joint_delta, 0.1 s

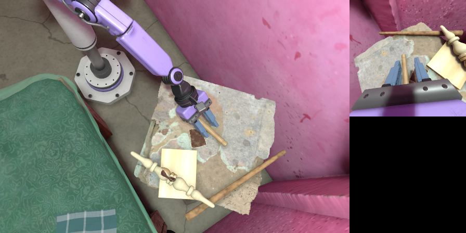R joints -6 -66 90 42 -92 11 -81, 384 633 793, 41 64 -65, 86 -52 3, 36. Camera 591 559 1639, -25 -4 -97, -21 98 1

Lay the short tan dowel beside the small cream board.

R518465573407481506535500
